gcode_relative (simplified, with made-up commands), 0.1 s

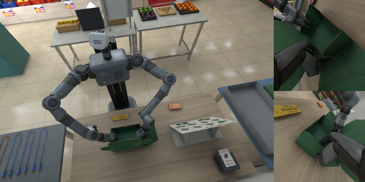R 523 -130 829, 16 3 -99, 6 100 4, 27, tips 17 27 123, 26 72 124, 6 69 124, -13 40 63. L 583 111 827, 42 15 -90, -3 99 15, 0, tips 17 -36 108, 24 -51 109, 6 -45 63, -14 -43 56. Base. Camera 846 36 1975, -54 12 -83, 26 96 -4

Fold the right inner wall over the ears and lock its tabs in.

T1 G91 G1 X0.0 Y-1.2 Z0.1 A0.5 B-0.1 C0.1 S21.1
T1 M100 (index) -0.2 -1.7 -0.5
